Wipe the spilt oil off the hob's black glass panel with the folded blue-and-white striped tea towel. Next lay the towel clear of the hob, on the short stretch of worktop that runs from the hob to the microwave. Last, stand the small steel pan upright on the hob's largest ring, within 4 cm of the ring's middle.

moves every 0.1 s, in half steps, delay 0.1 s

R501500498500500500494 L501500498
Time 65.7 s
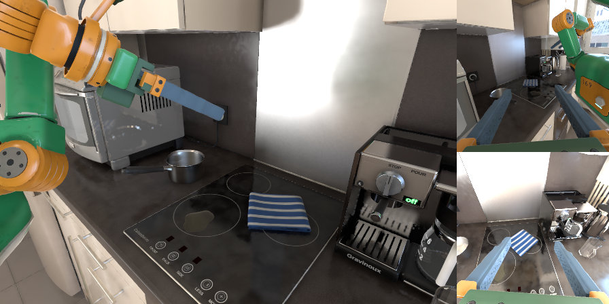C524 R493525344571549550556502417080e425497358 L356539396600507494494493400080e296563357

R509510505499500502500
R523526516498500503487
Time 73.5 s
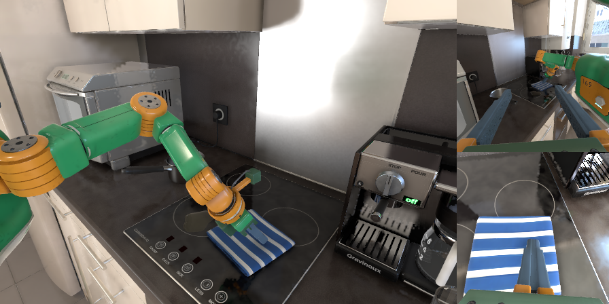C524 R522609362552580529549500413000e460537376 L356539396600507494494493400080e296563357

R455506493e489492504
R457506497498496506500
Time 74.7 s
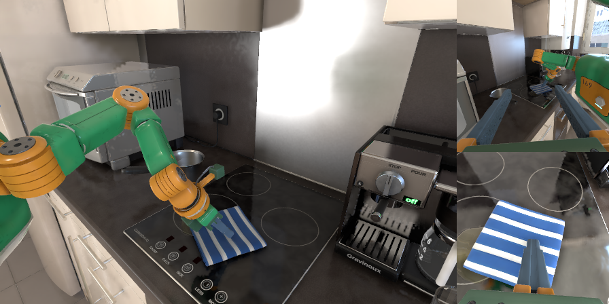C524 R503609368546582535561500421000e449535381 L356539396600507494494493400080e296563357

R477506520500490503500
R477506520500490503500
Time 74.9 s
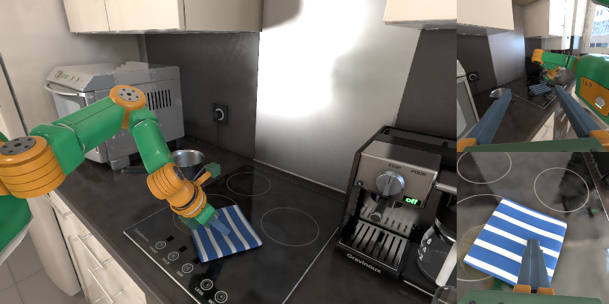C524 R500609370545582536564500423000e448535382 L356539396600507494494493400080e296563357

R477506520500490503500e488492503
R477506520500488503500
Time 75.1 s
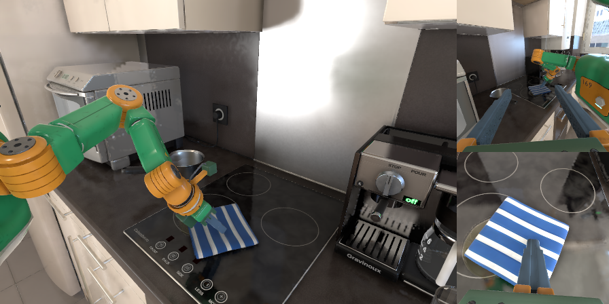C524 R498609372543582538566500425000e446535383 L356539396600507494494493400080e296563357

R477506520500488503500
R477506520500490503500
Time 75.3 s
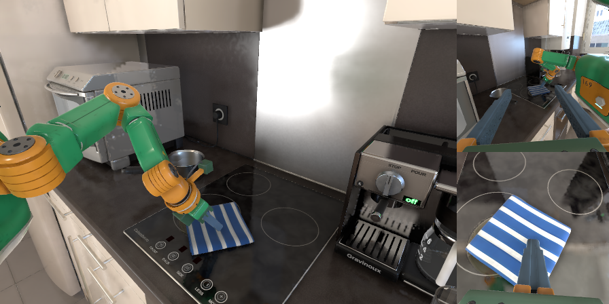C524 R496609374541582540569500428000e444534383 L356539396600507494494493400080e296563357

R478506521500490503500
R478506521499488502500
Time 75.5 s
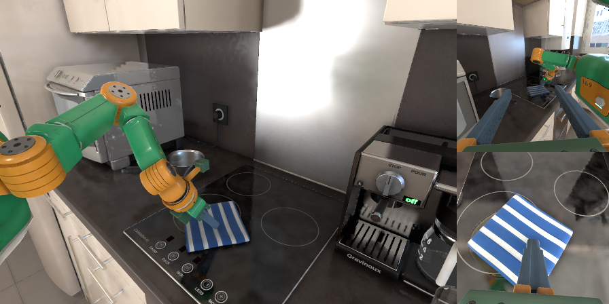C524 R494609376540582541572500430000e442534384 L356539396600507494494493400080e296563357

R477506520499488502500
R477506520500488503500
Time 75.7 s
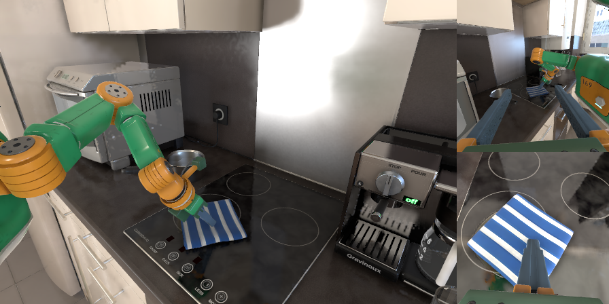C524 R492609378539582542574499433000e440533384 L356539396600507494494493400080e296563357

R477506520500488503500
R477506520500490503500
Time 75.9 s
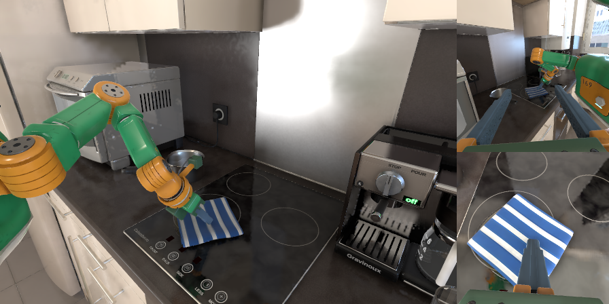C524 R489609380537582544577499436000e438533384 L356539396600507494494493400080e296563357

R477506520500490503500
R476506521499488504500
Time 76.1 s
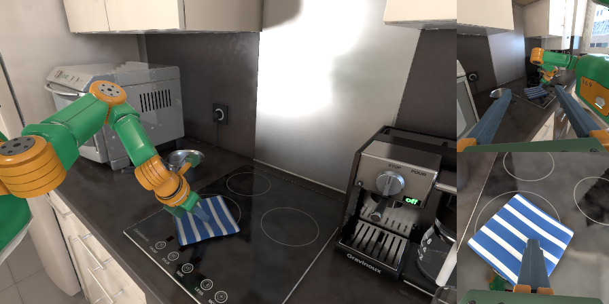C524 R487609382535582545579499439000e436533385 L356539396600507494494493400080e296563357

R476506521499488504500
R478506521500488503500
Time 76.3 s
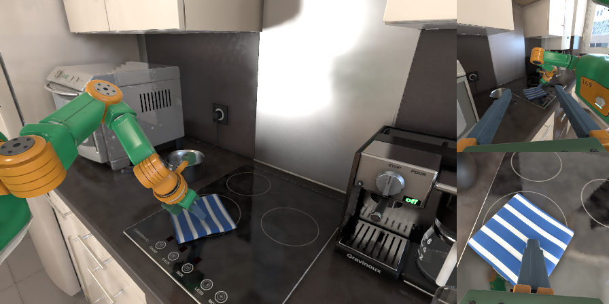C524 R485609384533583546582500442000e434533385 L356539396600507494494493400080e296563357

R478506521499488502500
R478506521499488502500e486494499
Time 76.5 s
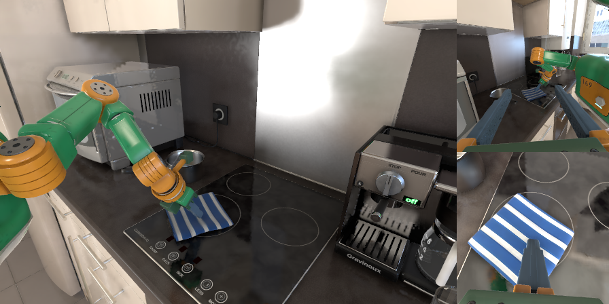C524 R482609386531583547584500445000e432532385 L356539396600507494494493400080e296563357

R476506521500488503500
R476506521500488503500
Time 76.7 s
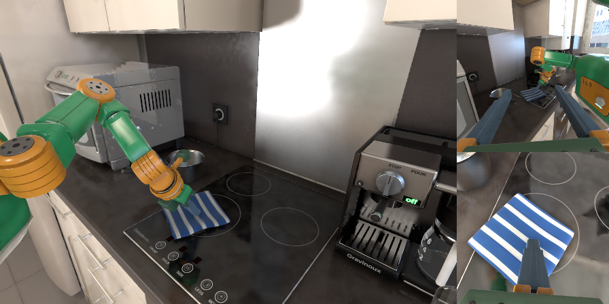C524 R480609388529583548586499449000e429532385 L356539396600507494494493400080e296563357

R477506520500488503500
R477506520500488503500
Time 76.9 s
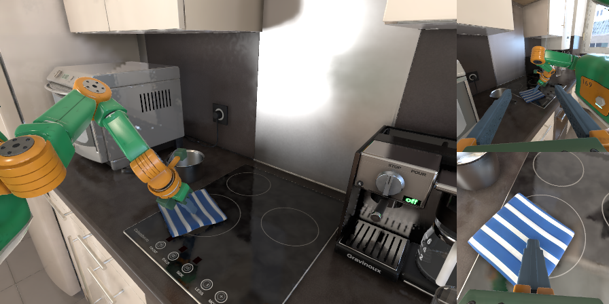C524 R478609390527583549588499452000e428531385 L356539396600507494494493400080e296563357

R480506520500490503500
R486506512500492503500
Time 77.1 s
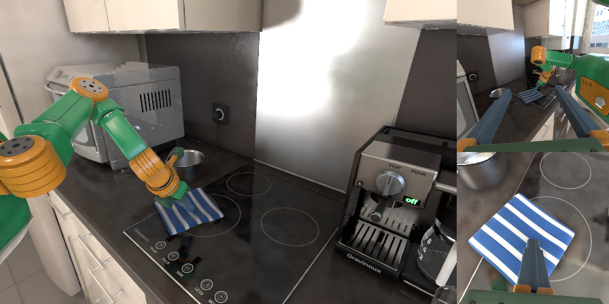C524 R476609392525583550590500456000e426531385 L356539396600507494494493400080e296563357

R493506505
hold
